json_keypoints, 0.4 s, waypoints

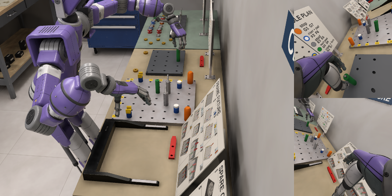R 388 -383 243, 14 10 -98, 81 56 17, 96, tips 15 -12 123, 21 106 124, 4 106 125, -13 107 122. L 498 458 97, 0 0 -100, -71 71 0, 34, tips 15 -22 124, 24 -71 126, 6 -71 125, -10 -40 66. Base. Camera 626 -1335 924, -15 82 -55, 99 15 -6
{"right": {"points": [370.7, -395.0, 361.5, 340.9, -415.8, 233.3, 434.7, -350.6, 253.4], "thumb": [15.0, -12.1, 123.0], "index": [21.1, 105.8, 124.2], "middle": [4.0, 106.4, 125.3], "ring": [-12.5, 106.8, 121.6]}, "left": {"points": [499.0, 457.8, 216.7, 479.3, 476.9, 96.8, 517.7, 438.6, 96.7], "thumb": [14.9, -22.0, 124.3], "index": [24.0, -71.2, 125.5], "middle": [5.9, -71.2, 124.9], "ring": [-9.8, -40.3, 65.7]}, "base": [0.0, 0.0, 0.000]}

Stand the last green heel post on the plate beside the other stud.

{"right": {"points": [370.7, -395.0, 361.5, 340.9, -415.8, 233.3, 434.7, -350.6, 253.3], "thumb": [14.9, -12.0, 123.1], "index": [21.1, 105.6, 124.3], "middle": [3.9, 106.3, 125.3], "ring": [-12.6, 106.7, 121.6]}, "left": {"points": [500.6, 456.9, 184.9, 485.6, 471.3, 65.0, 514.5, 442.5, 64.8], "thumb": [15.0, -29.5, 124.3], "index": [24.1, -62.7, 125.0], "middle": [5.9, -64.3, 124.9], "ring": [-9.8, -40.2, 65.5]}, "base": [-0.1, 0.1, 0.000]}
